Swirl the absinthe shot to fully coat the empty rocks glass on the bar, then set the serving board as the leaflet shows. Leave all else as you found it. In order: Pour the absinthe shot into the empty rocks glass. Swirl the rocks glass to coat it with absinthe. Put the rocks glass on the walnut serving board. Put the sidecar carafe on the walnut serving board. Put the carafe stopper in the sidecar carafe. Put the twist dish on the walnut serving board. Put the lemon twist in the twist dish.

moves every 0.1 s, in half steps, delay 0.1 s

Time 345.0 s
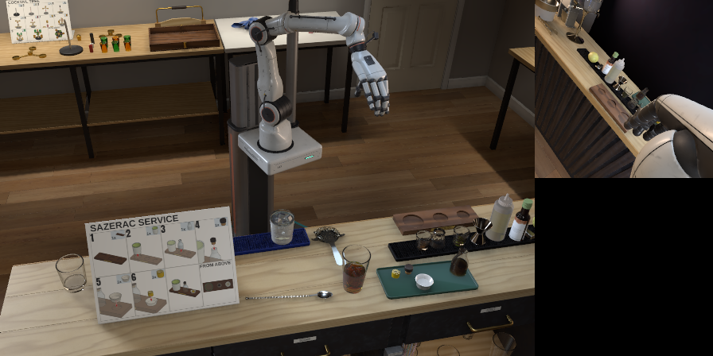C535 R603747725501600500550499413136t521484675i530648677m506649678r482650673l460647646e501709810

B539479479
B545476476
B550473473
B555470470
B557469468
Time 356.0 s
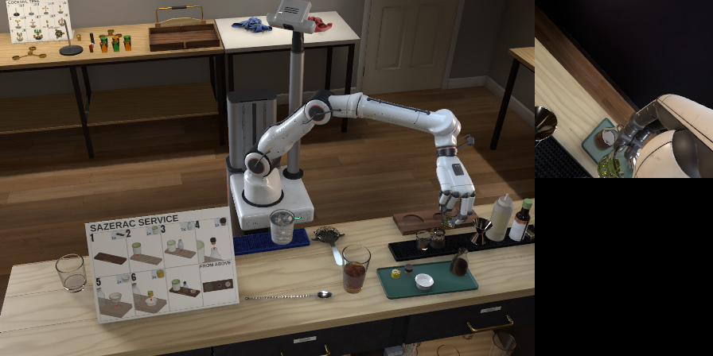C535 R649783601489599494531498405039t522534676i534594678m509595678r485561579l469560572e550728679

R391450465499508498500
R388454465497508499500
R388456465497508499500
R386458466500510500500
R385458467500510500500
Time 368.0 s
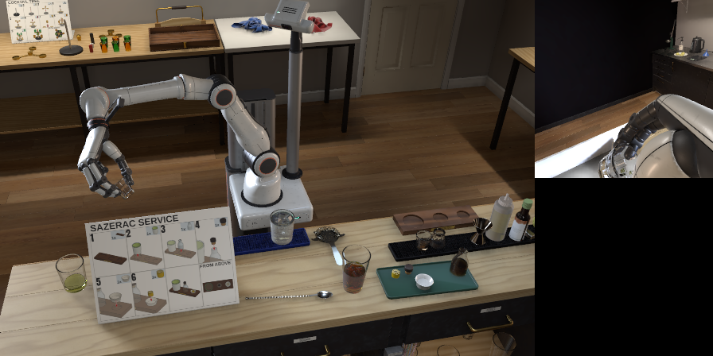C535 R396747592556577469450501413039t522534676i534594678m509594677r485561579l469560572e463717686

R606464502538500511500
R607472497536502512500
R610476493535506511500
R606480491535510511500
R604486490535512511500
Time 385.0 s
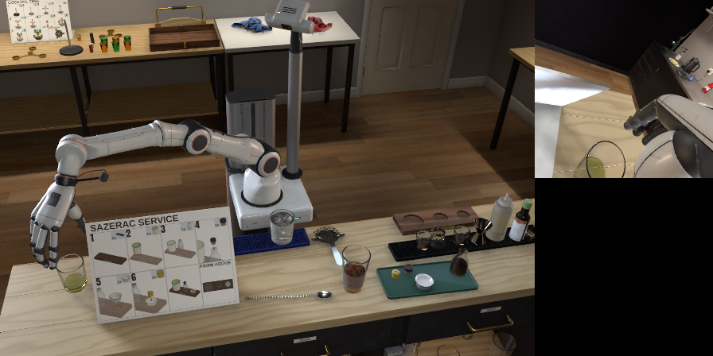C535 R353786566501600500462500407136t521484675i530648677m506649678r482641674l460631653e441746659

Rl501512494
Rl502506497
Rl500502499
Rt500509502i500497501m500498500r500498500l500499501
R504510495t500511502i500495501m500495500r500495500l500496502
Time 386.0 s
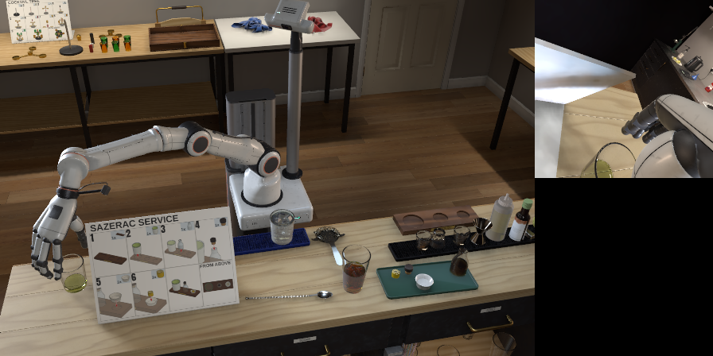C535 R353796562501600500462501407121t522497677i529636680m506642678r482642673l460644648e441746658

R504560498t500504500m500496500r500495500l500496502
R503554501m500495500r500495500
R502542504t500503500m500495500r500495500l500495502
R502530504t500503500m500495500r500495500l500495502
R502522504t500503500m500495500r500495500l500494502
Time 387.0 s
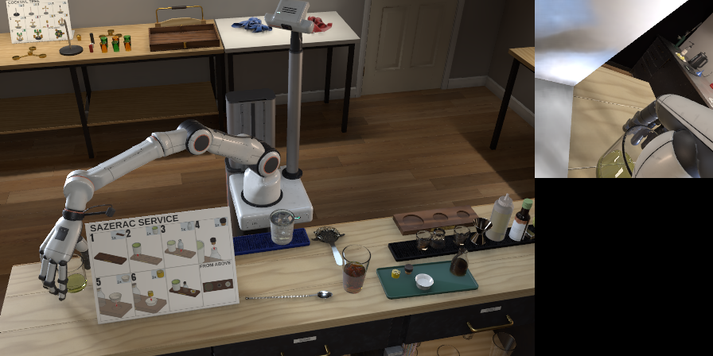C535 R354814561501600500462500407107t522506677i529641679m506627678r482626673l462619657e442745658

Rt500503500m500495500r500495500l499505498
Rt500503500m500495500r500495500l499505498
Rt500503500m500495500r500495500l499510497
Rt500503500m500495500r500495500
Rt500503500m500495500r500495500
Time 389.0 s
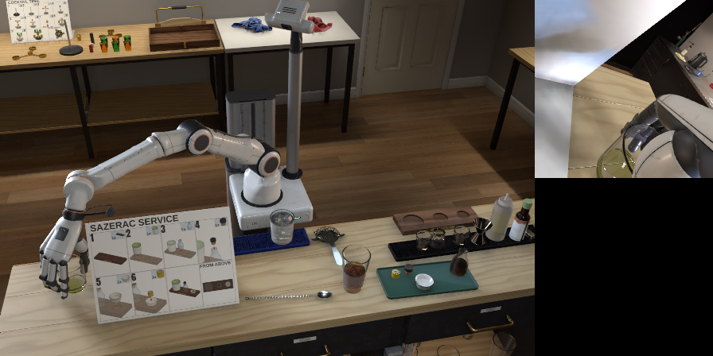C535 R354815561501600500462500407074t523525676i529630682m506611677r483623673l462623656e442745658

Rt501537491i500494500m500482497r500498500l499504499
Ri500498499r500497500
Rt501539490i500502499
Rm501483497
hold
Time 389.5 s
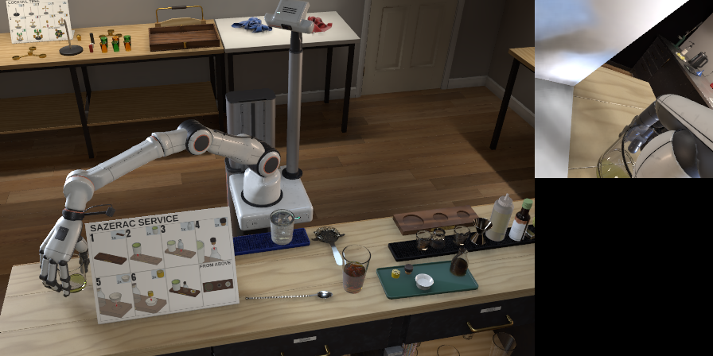C535 R354814561501600500462500407070t523525677i529622683m505610677r483621673l461626655e442745658

hold
hold
hold
hold
hold
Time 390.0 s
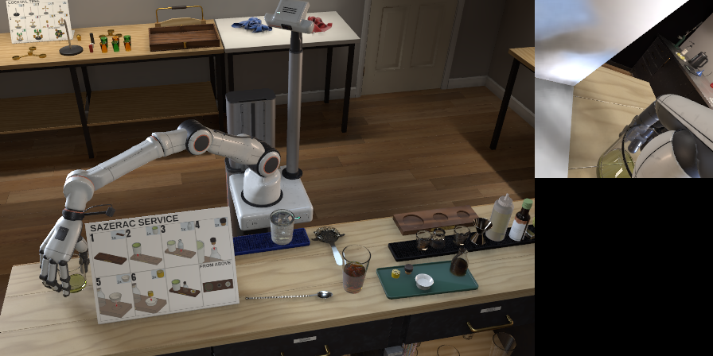C535 R354814561501600500462501407071t522525677i529623683m505610678r483620673l461626655e442745658

hold
hold
hold
hold
hold
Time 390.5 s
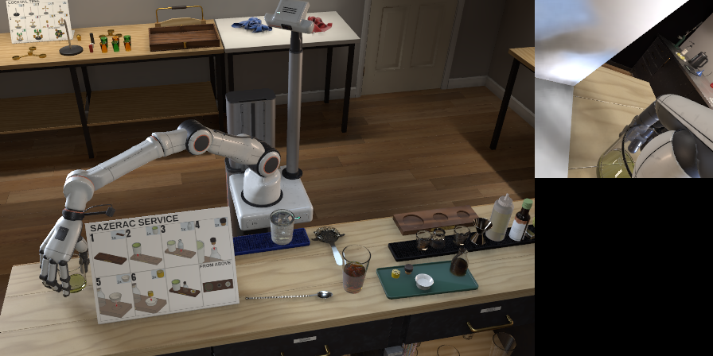C535 R354814561501600500462501407071t522525677i529623683m505610678r483620673l461626655e442745658

hold
Rt500520497i500501500m501491499
Rt500499500m500499500
Rm500501500r500501500l500501500
Rt500499500i500501500m500501500r500502500l500502499
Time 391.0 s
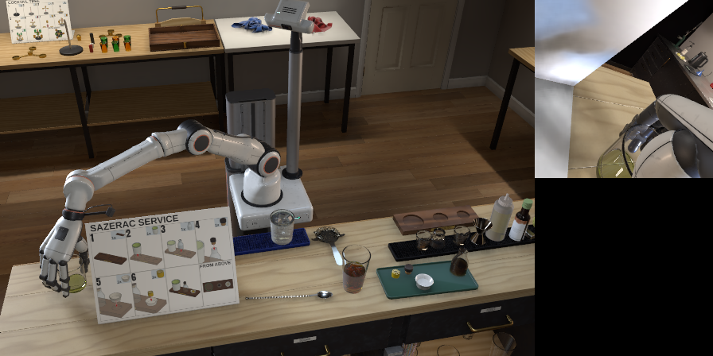C535 R354814561501600500462500407074t522523677i529625683m506611678r483620673l461626655e442745658

Rt500499500m500502500r500503500l500503499
Rt500498500m500503500r500504500l500504499
Rt500488500i500509498m500513500r500507500l499510496
Rt499483500i501518496m500514500r500505500l500507498
Rt499486500i501524494l500504499
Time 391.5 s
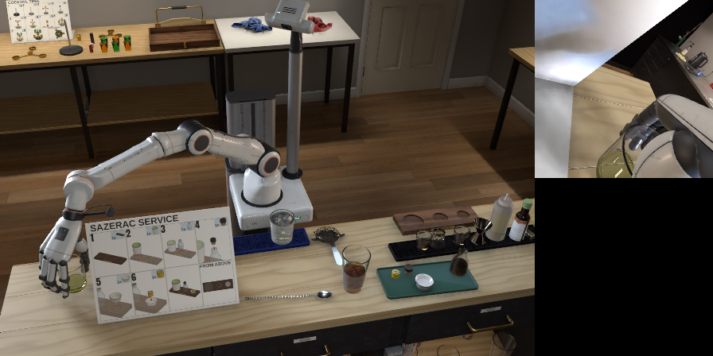C535 R354814561501600500462500407088t522516677i529629682m505620678r482627673l461632653e442745658

Rt499494500i501524493l500499501
Ri500509497l500497501
Ri500501500l500497501
Ri500496502
hold
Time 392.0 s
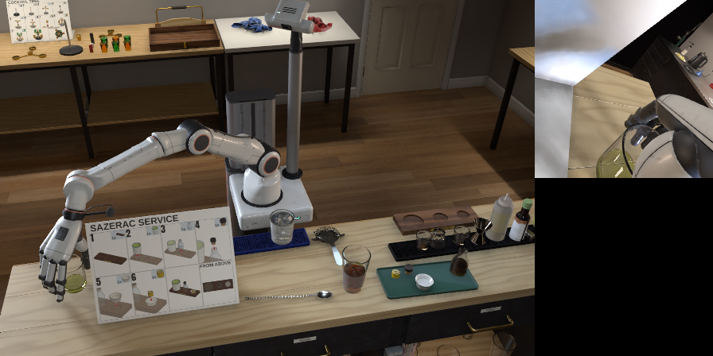C535 R354814561501600500462500407112t521506677i530651676m505627678r482628673l461628655e442745658

hold
Rl499503499
Ri500499501
Ri500497501
Ri500496501
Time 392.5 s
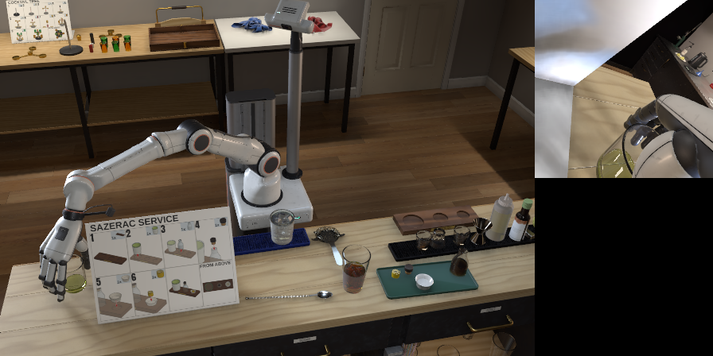C535 R354814561501600500462500407111t521506677i530648677m505627678r482628673l461628655e442745658

R502496499
R501492497i500500499
R500490496i500506498
Ri500502498
Ri500505498
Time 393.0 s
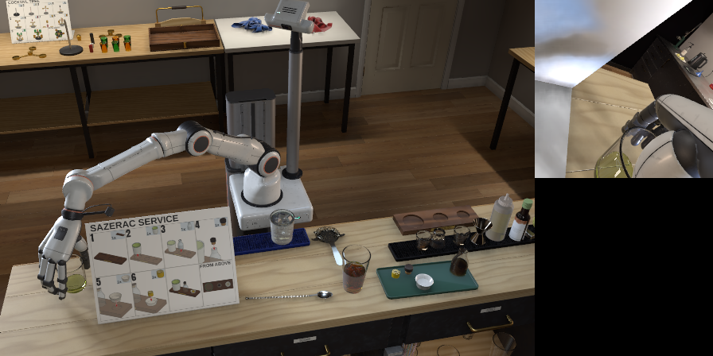C535 R353813560500600500462500407106t521506677i530638680m505627678r482628673l461628655e442746657

Ri500499498
Ri501503498
Ri500496498
Ri500495499
Ri500493500
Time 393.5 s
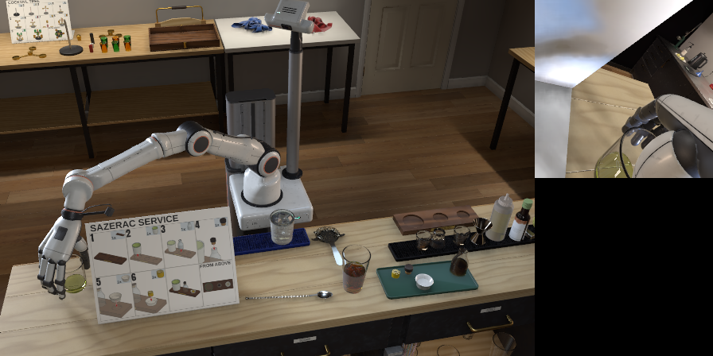C535 R353813560501600500462500407104t521506677i530635679m505627678r482628673l461628655e442746657

Rt500499500i500500499m500499500l500501500
Rt500503500i500497500m500495500r500495500l500496500
R501502502i500496500
Ri500494500m500495500r500495500l500494500
Rt500503500i500496500m500495500r500495500l500495500
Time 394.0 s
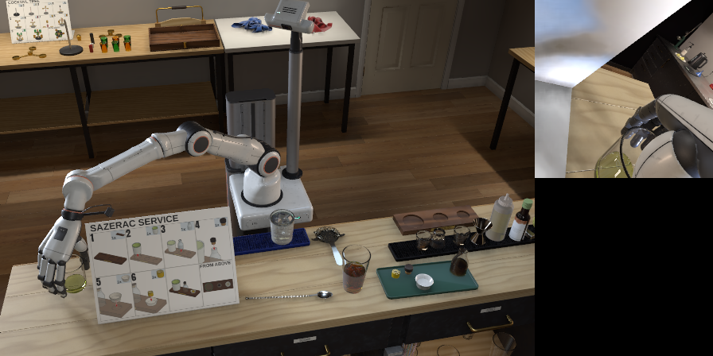C535 R353814560501600500462500407096t521508677i530628678m505623678r483624673l461624655e442746657

Rt500503500i500496500m500495500r500495500l500494500
Rt500503500i500495500m500495500r500495500l500495500
Rt500503500m500495500r500495500l500495500
Rt500503500i500495500m500495500r500495500l500495500
Rt500504500i500495500m500495500r500495500l500495500
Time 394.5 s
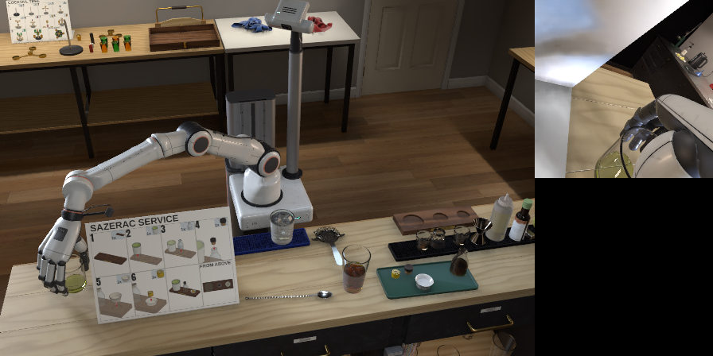C535 R353814560501600500462500407085t521512677i530622678m506615678r483617673l461615655e442746657

Rt500504500i500495500m500495500r500495500l500495500
Rt500504500i500495500m500495500r500495500l500495500
Rt500504500i500495500m500495500r500495500l500495500
Rt500504500i500495500m500495500r500495500l500495500
Rt500505500i500495500m500499500r500495500l500495500
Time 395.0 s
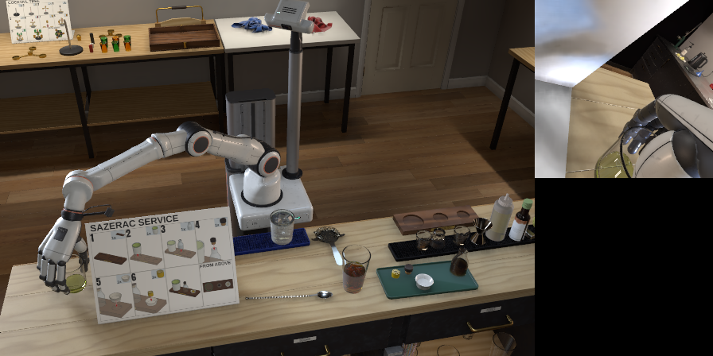C535 R353814560501600500462500407073t521517677i530614678m506608678r483609673l461607655e442746657

Rt500500499i500495500r500495500l500495500
Rt500499500i500495500r500495500l500495500
Ri500495500r500495500l500495500
Ri500495500r500495500l500495500
Ri500499500r500495500l500495500
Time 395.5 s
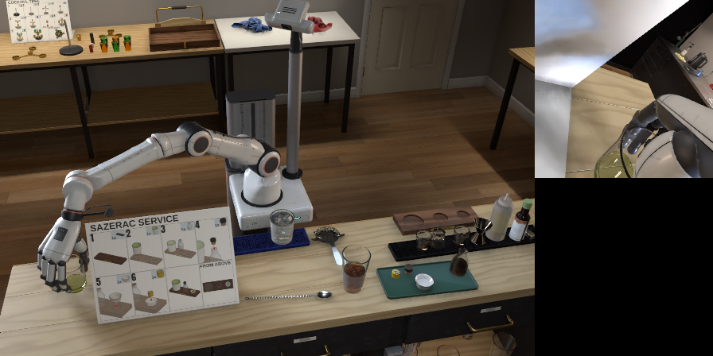C535 R353814560501600500462500407070t521516677i530607678m506608678r483601673l461599655e442746657

Rt501519498i500492499m500495499r500502500l500507500
Rt502534494i500485497m500491498l500508500
Rt503544490i500479495m500488497
Ri499478495
R504486503t503543490i499475494m501484496r500497500l500498500
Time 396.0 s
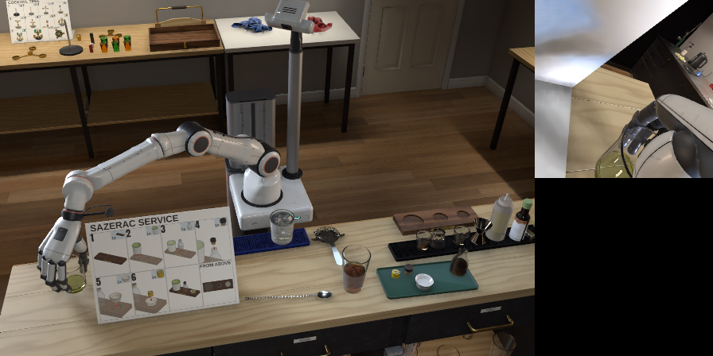C535 R353814560501600500462500407064t521522676i530606678m505608678r483602673l461604655e442746657

R504468503
R503440505
R505418513
R508402528
R513398541501502502500
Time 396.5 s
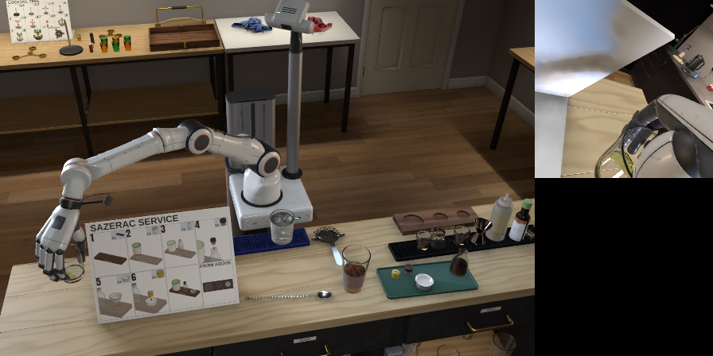C535 R354801562500600500462500407064t521522676i530606678m506608678r483599673l461602655e442745658

R518404554
R524410566500502500500
R524416574
R524420575502502499500
R522432567504504498500
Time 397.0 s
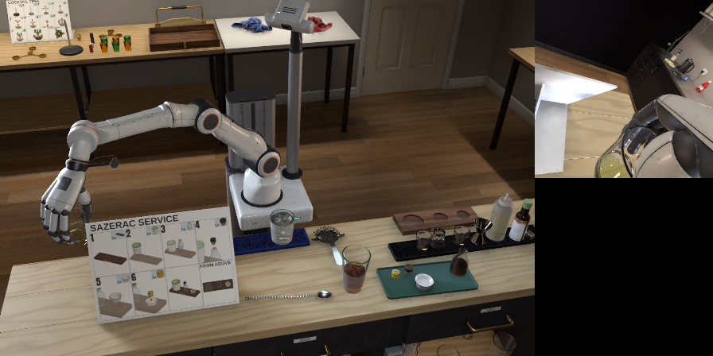C535 R359777578499600499461499408064t521522676i530606678m506608678r483599673l461602655e450731668

R521442557
R514460538
R507482517
hold
R503500501
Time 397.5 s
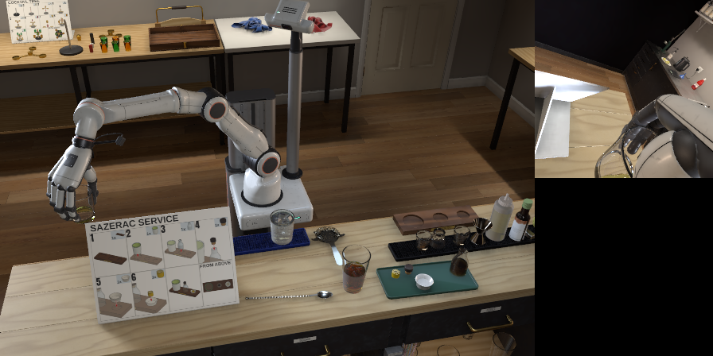C535 R362767588500600500459500409064t521522676i530606678m506608678r483599673l461602655e456724675

hold
R502490504505498509500
R497480504510494522500
R497472504514490531500
R498468505515490533500
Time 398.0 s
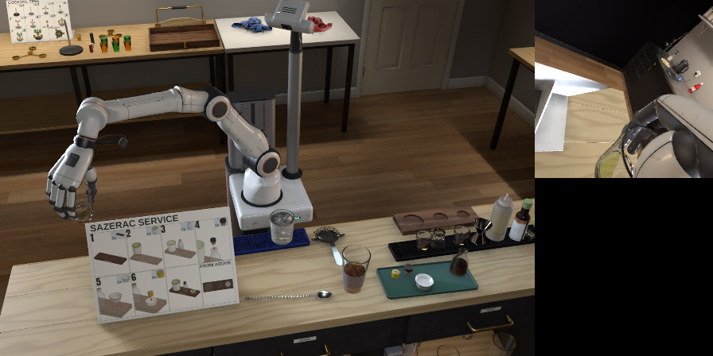C535 R361765588489599505462500408064t521522676i530606678m506608678r483599673l461602655e458723675

R500464504516490534500
R500460504518490534500
R501456502519490531500
R503454501519490531500
R505450502518490534500
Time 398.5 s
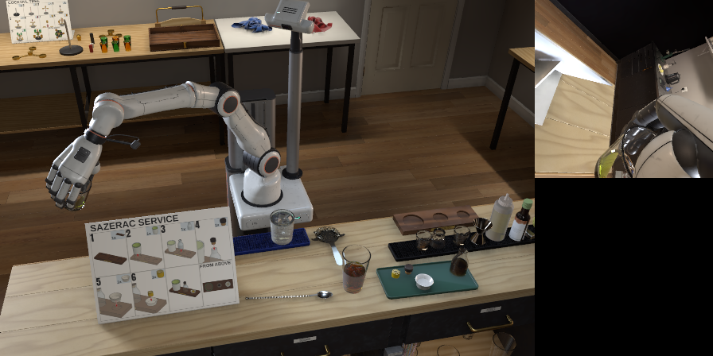C535 R358755590459589518470506405064t521522676i530606678m506608678r483599673l461602655e466718676

R509446500520490533500
R512442498520490533500
R514440497521490532500t504542490
R520438496521490530500
R523436492521490530500
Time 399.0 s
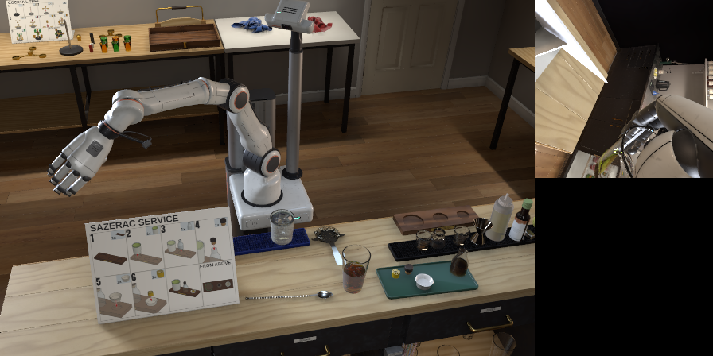C535 R359740590433568528475515404064t522522676i530606678m506608678r483599673l461602655e474715676

R531434490522492529500
R536432487524492528500
R546430484524492528500
R556430481526492527500
R568436475527492524500
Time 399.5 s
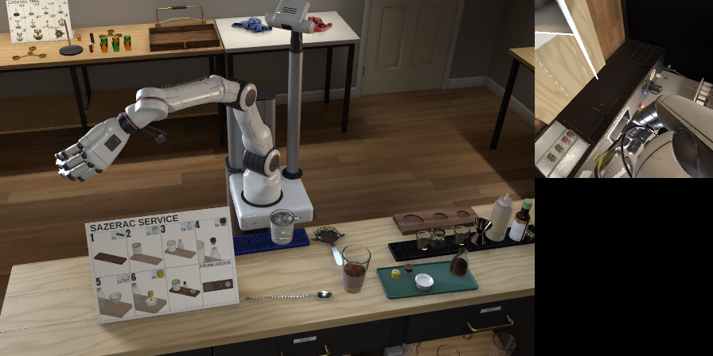C535 R367720586415541534477529407064t522522676i530606678m506608678r483599673l461602655e480714676

R581444470526492523500
R593456466525494516500
R601470464524494510500
R581480466512498505500
R552482470496502505500
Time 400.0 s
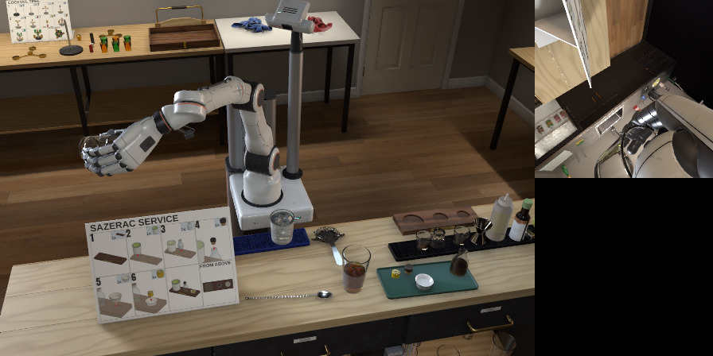C535 R390708577408519533478546414064t523522676i530606678m506608678r483599673l461602655e487713673

R517478477481504508500
R497470481472506511500
R490462485468506513500
R489460488466504513500
R492458489466502513500
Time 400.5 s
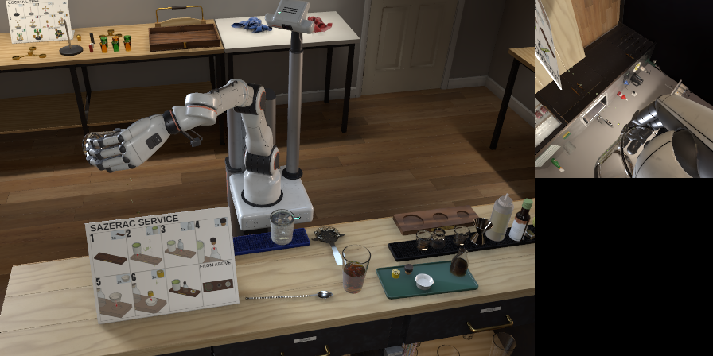C535 R392700571408518534470524408064t523522676i530606678m506608678r483599673l461602655e489714670

R493456490466502513500
R493456490466502513500
R494458489468500513500
R497458490468500513500
R498458492468498513500t501542490
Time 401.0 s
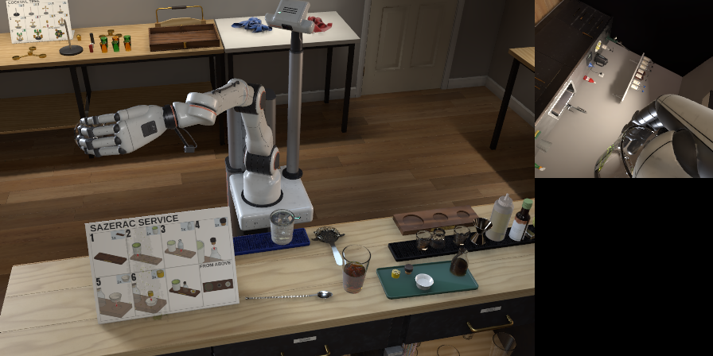C535 R390689567407519531467490406064t523522676i530606678m506608678r483599673l461602655e489714670

R500458491470496512500
R501458493469496510500
R502458492469496510500
R504458491469496510500
R504460491469496510500
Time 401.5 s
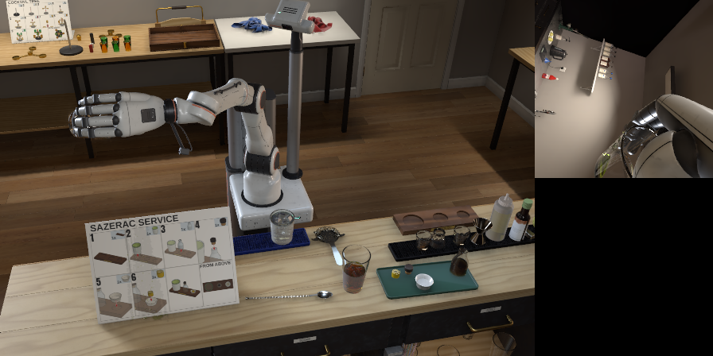C535 R390678563405519523471459414064t522522676i530606678m506608678r483599673l461602655e489714670

R505462493469494510500
R506464494470494507500
R507464496467494506500
R507466496467492506500
R508466498469492505500
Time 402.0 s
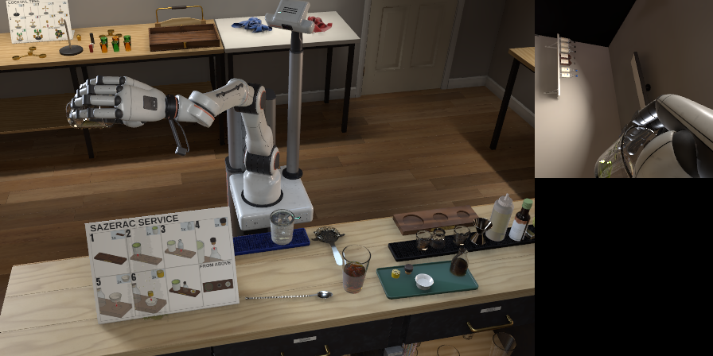C535 R391669560403519512478433429064t522522676i530606678m506607678r483599673l461602655e489714670

R508466502468492504500
R508468502465492503500
R506470503464494501500
R506472506464494501500
R506474508464492501500
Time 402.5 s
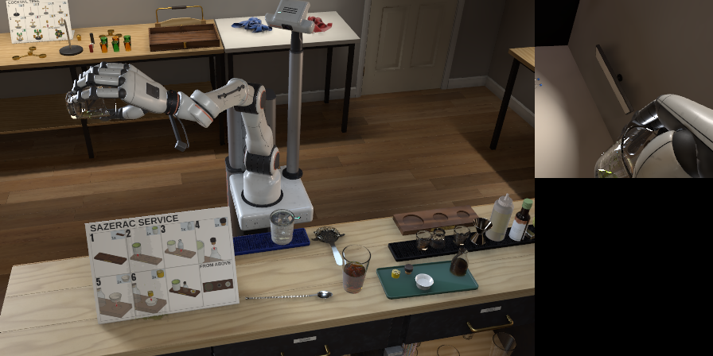C535 R392661558402519499483413454064t522521676i530606678m506607678r483599673l461602655e489714670

R506474511463492499500
R504478512464492497500
R503484510464492497500
R502486512464494497500
R502488512465494494500
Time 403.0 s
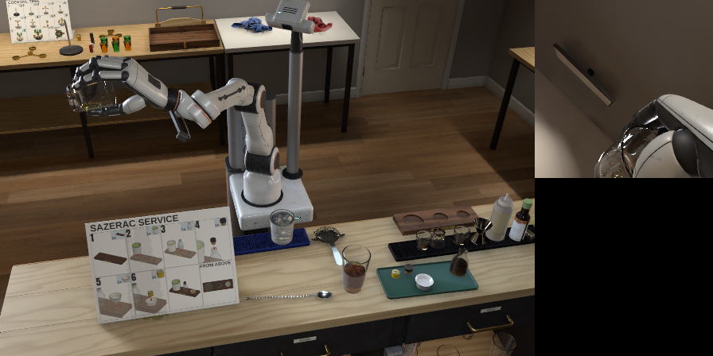C535 R393656559403519484484402486064t522521676i530606678m506607678r483599673l461602655e489714671

R500490513464492492500
R499494514466492491500
R499496514466494491500
R499500514465494489500
R499500512476496493500
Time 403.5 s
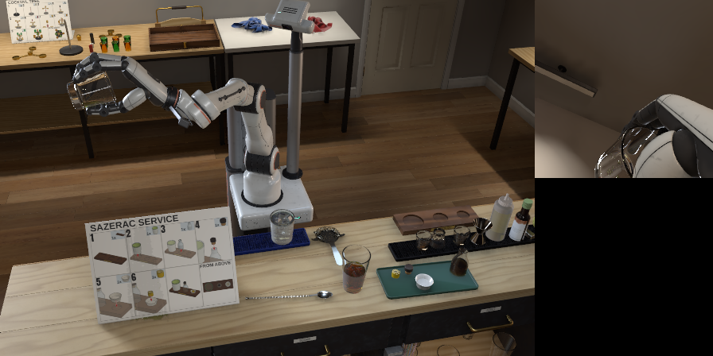C535 R393655562406519471475405518064t521521676i530606678m506608678r483599673l461602655e489714671

R499498507489498497500
hold
hold
hold
hold
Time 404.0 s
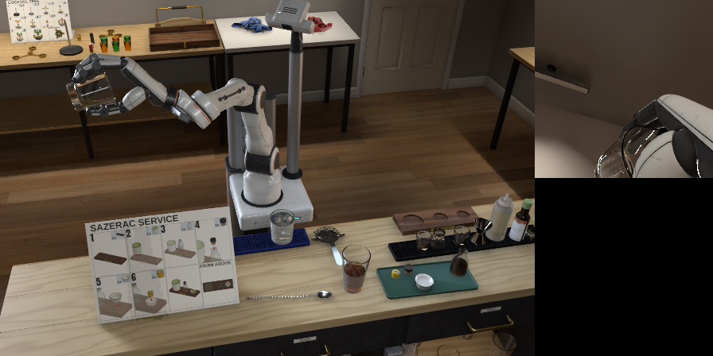C535 R393655562407519468472407525064t521521676i530606678m506608678r483599673l461602655e489714670

R503496505
hold
R503496505
hold
hold
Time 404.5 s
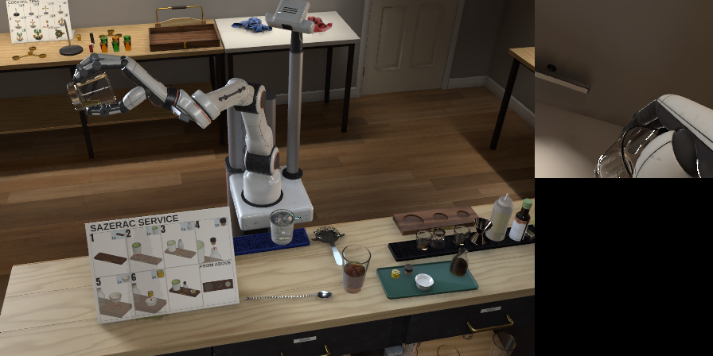C535 R393655562407519468473407525064t521521676i530606678m506608678r483599673l461602655e489714671

hold
hold
hold
R498502508486498494500
R497506511471494488500
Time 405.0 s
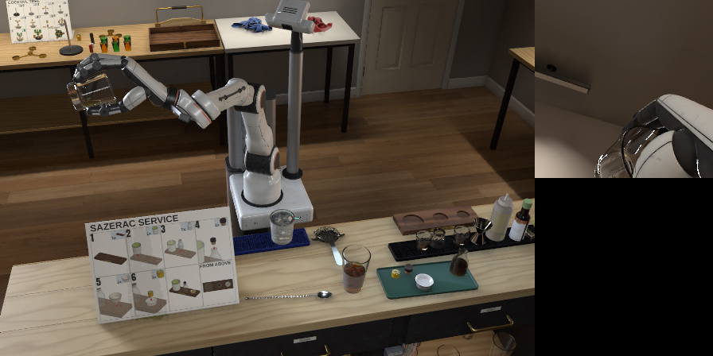C535 R393655562407519468472408526064t521521676i530606678m506608678r483599673l461602655e489714671

R495510512466492487500
R497512511466492487500
R496516509467492486500
R494518506468494483500
R496520505469494480500
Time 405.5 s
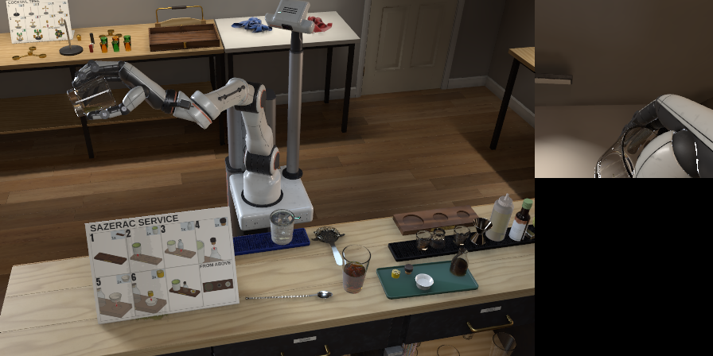C535 R391659563413518454458425551064t521521676i530606678m506608678r483599673l461602655e489714671

R496524502469492480500
R498526501470492482500
R497528499471494479500
R498530496472494477500
R499532494472492477500
